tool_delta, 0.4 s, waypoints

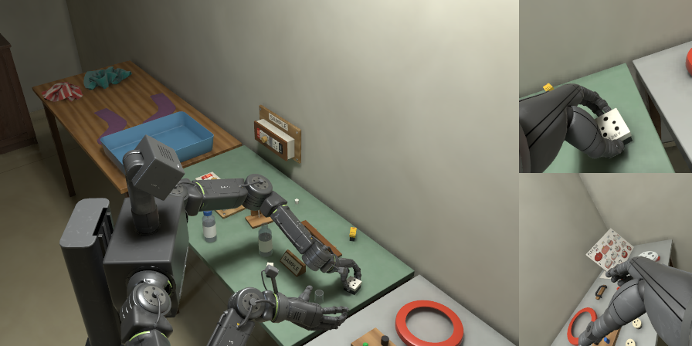R 116 973 916, 59 37 72, 75 9 -66, 81, tips 13 -10 103, 18 89 104, 3 90 105, -11 90 102, -24 88 86. L 254 1347 1342, 31 93 -17, -62 7 -78, 41, tips 13 -12 104, 20 -65 106, 6 -65 105, -9 -34 54, -18 -33 49. Base. Camera 1378, -2 56 83, 100 4 0

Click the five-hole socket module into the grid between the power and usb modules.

R500500500 L513497462500500500484t501477495i499513498m499513497r500500497l501500497 B500500500
